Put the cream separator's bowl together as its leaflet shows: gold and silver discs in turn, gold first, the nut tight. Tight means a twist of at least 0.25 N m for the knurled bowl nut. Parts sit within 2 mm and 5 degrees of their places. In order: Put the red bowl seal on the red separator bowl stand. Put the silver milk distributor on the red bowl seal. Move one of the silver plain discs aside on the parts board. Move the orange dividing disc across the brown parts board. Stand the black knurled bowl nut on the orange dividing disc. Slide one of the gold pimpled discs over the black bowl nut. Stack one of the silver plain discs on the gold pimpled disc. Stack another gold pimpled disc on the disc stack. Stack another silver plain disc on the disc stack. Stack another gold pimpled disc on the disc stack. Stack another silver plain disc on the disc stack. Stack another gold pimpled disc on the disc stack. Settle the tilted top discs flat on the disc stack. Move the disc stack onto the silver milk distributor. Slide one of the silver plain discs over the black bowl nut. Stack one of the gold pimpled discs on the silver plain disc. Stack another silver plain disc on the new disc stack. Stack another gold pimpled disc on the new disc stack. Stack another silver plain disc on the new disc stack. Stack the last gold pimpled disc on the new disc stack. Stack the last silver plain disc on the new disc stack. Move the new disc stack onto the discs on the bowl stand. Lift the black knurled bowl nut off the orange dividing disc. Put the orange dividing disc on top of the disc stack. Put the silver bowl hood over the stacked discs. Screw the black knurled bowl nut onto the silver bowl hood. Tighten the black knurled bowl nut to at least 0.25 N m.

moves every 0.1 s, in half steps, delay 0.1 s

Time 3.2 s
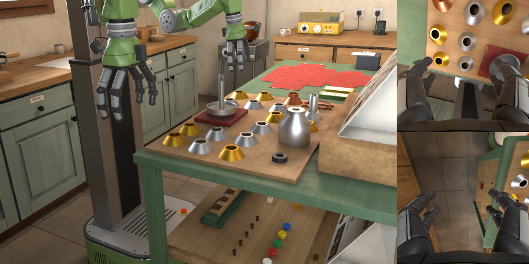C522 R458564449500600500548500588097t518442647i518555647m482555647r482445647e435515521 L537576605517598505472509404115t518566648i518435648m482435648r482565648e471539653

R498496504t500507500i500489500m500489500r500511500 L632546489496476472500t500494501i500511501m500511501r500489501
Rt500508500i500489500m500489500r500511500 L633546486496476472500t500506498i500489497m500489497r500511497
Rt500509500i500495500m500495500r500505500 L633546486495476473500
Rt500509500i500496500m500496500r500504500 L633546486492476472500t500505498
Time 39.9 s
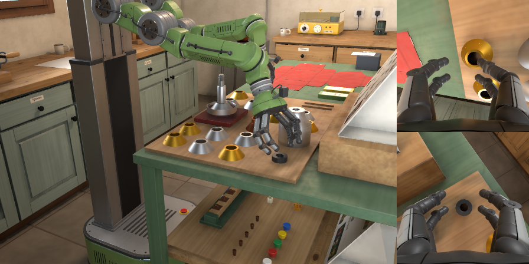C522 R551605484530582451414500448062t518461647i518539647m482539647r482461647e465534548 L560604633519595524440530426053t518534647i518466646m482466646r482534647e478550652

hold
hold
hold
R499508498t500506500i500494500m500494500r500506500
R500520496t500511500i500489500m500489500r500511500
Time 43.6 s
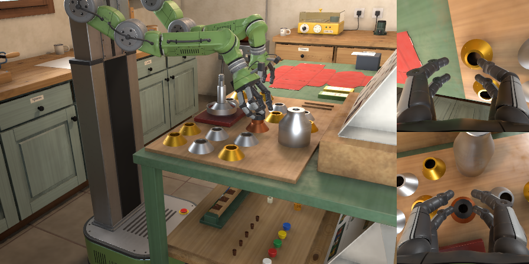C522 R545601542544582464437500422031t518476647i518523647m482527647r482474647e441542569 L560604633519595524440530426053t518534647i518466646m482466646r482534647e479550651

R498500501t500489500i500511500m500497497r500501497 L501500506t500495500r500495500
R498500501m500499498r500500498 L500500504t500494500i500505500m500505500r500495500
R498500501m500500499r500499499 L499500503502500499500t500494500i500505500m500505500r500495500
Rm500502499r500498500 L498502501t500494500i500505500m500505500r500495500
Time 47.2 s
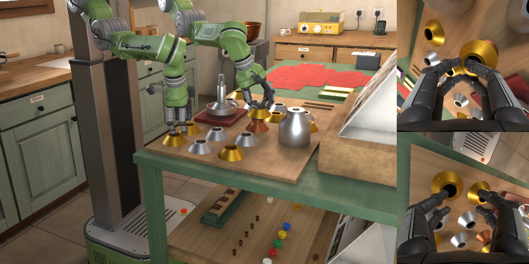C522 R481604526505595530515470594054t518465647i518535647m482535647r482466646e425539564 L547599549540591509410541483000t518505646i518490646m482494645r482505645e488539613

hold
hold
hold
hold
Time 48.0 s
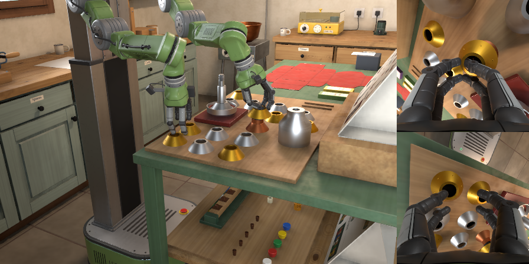C522 R481604526505595530515470594054t518465647i518535647m482535647r482466646e425539564 L547599549540591508410541482000t518505646i518490646m482494645r482505645e488539613

hold
L498496501t500494497i500508497m500507497r500493497
L496496500t500501500i500501500m500501500r500499500
Li500499500m500499500r500501500
L497500502t500501500i500498500m500498500r500501500
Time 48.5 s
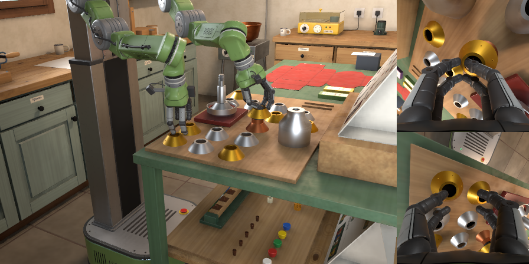C522 R481604526505595530515470594054t518465647i518535647m482535647r482466646e425539564 L547599549540591508410541482001t518506647i518489646m482493646r482506646e488539613

Lt500501499i500498499m500498499r500502499
Lt500502500i500497500m500498500r500502500
L499496503t500511499i500491500m500491500r500509500
Lt500516499i500488500m500488501r500512501
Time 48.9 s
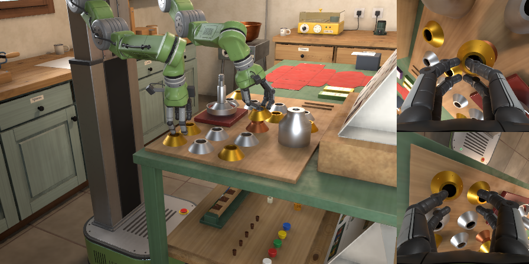C522 R481604526505595530515470594054t518465647i518535647m482535647r482466646e425539564 L547599549540591508410541482007t518509647i518486646m482491645r482508646e488539613

L499496503t500513499i500490500r500511501
L499492503t500505501i500496501
L506472506t500499501i500501501
L518456514498498501500i500503500
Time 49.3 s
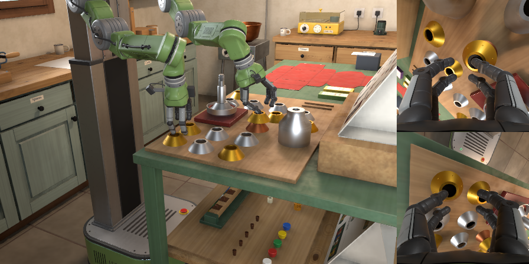C522 R481604526505595530515470594054t518465647i518535647m482535647r482466646e425539564 L547598549540591508410541482031t518523647i518476647m482480646r482520647e488539613

L556472533498494504500r500501500
L593504555497488507500
L617524566498486508500
R502500503 L620528569498486508500
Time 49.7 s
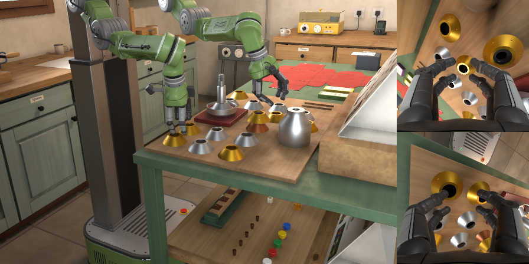C522 R480604526505595530515470594054t518465647i518535647m482535647r482466646e425539564 L560595556536593509410537477026t518521647i518479646m482480646r482521647e493537615

L618528568498486508500
L610528563497486507500
L583530550496490505500
L549532533497494502500
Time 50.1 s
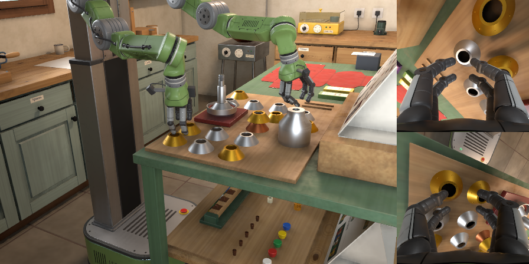C522 R481604526505595530515470594054t518465647i518535647m482535647r482466646e425540564 L584601569529595511411531468026t518521647i518479646m482480646r482521647e508532615

L519520516
L505506504
hold
hold
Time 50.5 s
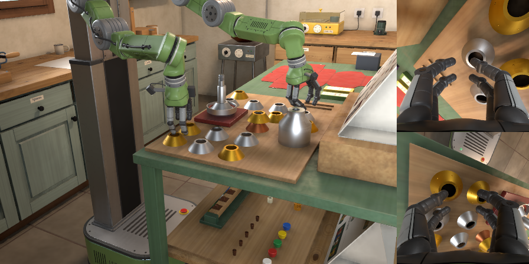C522 R481604526505595530515470594054t518465647i518535647m482535647r482466646e425540564 L588605572528595511411530466026t518521647i518479646m482480646r482521647e514530615

hold
hold
L498514501t500494500i500504500m500504500r500495500
L500528500
L498532501t500494500i500504500m500504500r500495500
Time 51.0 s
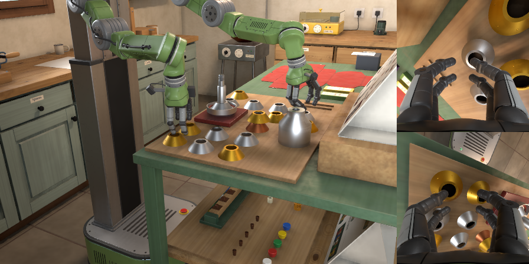C522 R481604526505595530515470594054t518465647i518535647m482535647r482466646e425540564 L588606571529595511411531466024t518520647i518479646m482480646r482520647e514530615

L498524501t500494500i500504500m500504500r500495500
L498514504t500494500i500504500m500504500r500495500
Lt500494500i500504500m500504500r500495500
Lt500494500i500504500m500504500r500495500
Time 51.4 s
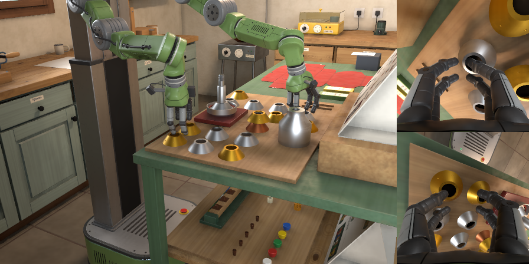C522 R481604526505595530515470594054t518465647i518535647m482535647r482466646e425540564 L589612571529595511411531466011t518511647i518484646m482485646r482514647e515529614

Lt500494500i500504500m500504500r500495500
L498498501i500504500m500504500r500495500
L498494501t500500499i500499500m500504500r500495500
L493474500i500500499m500504500r500496500
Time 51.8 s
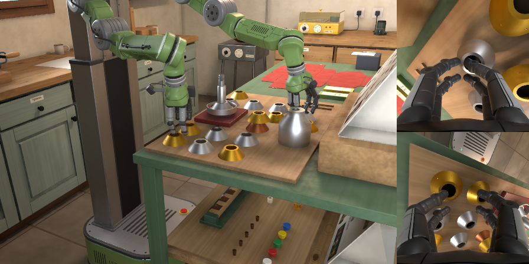C522 R481604526505595530515470594054t518465647i518535647m482535647r482466646e425540564 L589612571529595511411531466003t518506648i518487647m482490646r482508647e515529614

L482450494501502497500t500500499m500505500
L446442474501506494500t500498499i500502499m500501499r500498499
L408448454503512493500t500494498i500508498m500507497r500492496
L382458439503514493500t500490495i500515494m500512493r500486492
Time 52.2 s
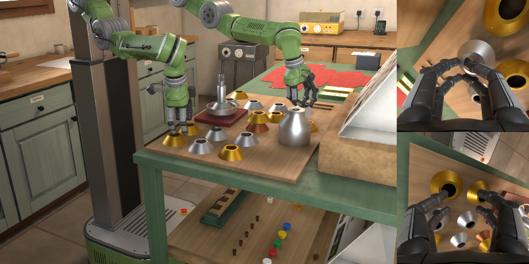C522 R481604526505595530515470594054t518465647i518535647m482535647r482466646e425540564 L584604569531595510411532468004t518507647i518487646m482492647r482506647e510532616

L377464435505514492500t500488495i500517493m500516492r500483491
L376472433505514492500
L383480436503514493500
L412500453501510494500
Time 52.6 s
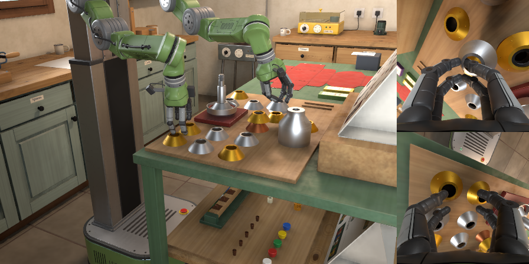C522 R481604526505595530515470594054t518465647i518535647m482535647r482466646e425540564 L560596556537592509410538478000t518504646i518490646m482493646r482504646e494537615

L445518473502506496500
R499498503 L475518490
hold
hold
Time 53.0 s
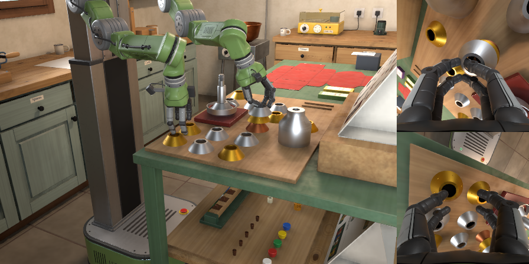C522 R481604526505595530515470594054t518465647i518535647m482535647r482466646e425540564 L547598549541591508411541483000t518504646i518490646m482493646r482504646e488538613

hold
hold
R498500501t500505500i500495500m500495500r500505500 L494498501t500495497i500508497m500508497r500492496
R500500500503500501500 L491496501t500501500i500501500m500501500r500499500
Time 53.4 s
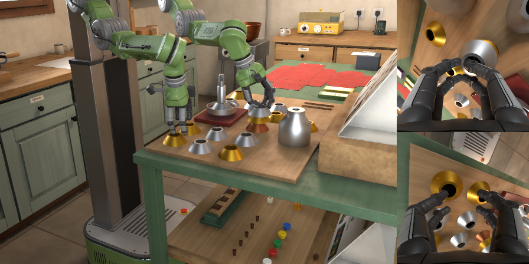C522 R481604526505595530515470594054t518465647i518535647m482535647r482466646e425540564 L547598549540591508410541483000t518504646i518489646m482493646r482504646e488538613

R500502500t500505500i500495500m500495500r500505500 L493498500i500499500m500499500r500501500
R500502500500500500500t500505500i500495500m500495500r500505500 Lt500501500i500498500m500498500r500501500
Rt500505500i500495500m500495500r500505500 L499500503t500501499i500498499m500498499r500502499
R499500503t500505500i500495500m500494500r500505500 Lt500502500i500497500m500498500r500503500
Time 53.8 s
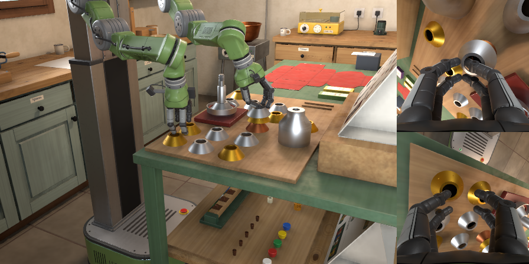C522 R481605526505595531515469594041t518472647i518529647m482529647r482472647e426540563 L546598549540591508410541483003t518507647i518488646m482491646r482506646e487538613

Rt500505500i500495500m500494500r500505500 Lt500511499i500491500m500492500r500510500
R499504503t500505500i500495500m500494500r500505500 L499496503t500516500i500487501m500488501r500514501
R499516503t500505500i500495500m500494500r500505500 Lt500513500i500490501m500491501
R499530503t500505500i500495500m500494500r500505500 L499492503t500505500i500496500m500494500
